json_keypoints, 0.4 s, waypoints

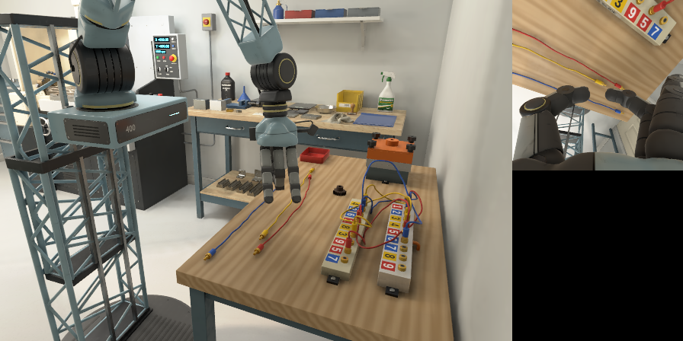R 554 10 1012, 9 -8 -99, 36 -93 11, 24, tips 0 -25 158, 30 119 162, 0 23 160, -30 125 157. Base. Camera 775 -762 1350, -32 88 -35, 94 34 0
{"arm": {"points": [542.9, 19.9, 1131.4, 545.8, 30.5, 1009.9, 561.5, -10.4, 1014.7], "thumb": [0.0, -24.7, 157.8], "index": [30.3, 118.9, 162.1], "middle": [0.0, 22.6, 160.2], "ring": [-30.3, 124.5, 157.1]}, "base": [0.0, 0.0, 0.000]}

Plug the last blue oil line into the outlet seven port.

{"arm": {"points": [523.3, -11.1, 1117.3, 504.0, -19.8, 997.2, 534.1, -51.3, 1002.7], "thumb": [0.0, -24.8, 158.4], "index": [30.3, 124.4, 156.5], "middle": [0.0, 22.6, 160.3], "ring": [-30.3, 125.1, 157.2]}}
